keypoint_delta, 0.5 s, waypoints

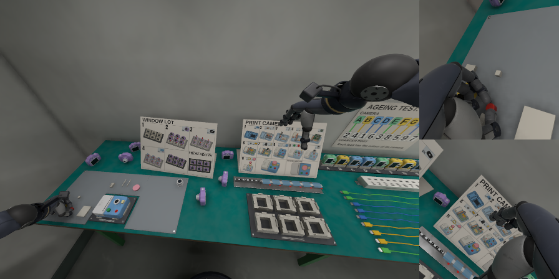R 261 270 347, 0 100 0, -11 0 99, 96, tips 15 -12 123, 21 106 124, 4 106 125, -13 107 122, -28 104 102. L -627 654 277, 9 99 8, 65 0 -76, 2, tips 18 -34 106, 18 -58 108, 7 -43 70, -9 -40 61, -21 -40 56. Base. Camera 657, 0 65 76, 100 0 0

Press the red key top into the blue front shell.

R500500500501500500501500500 L500473500498500504504500497t501490495i501510495m500500495r499499496l500499497 B500500500
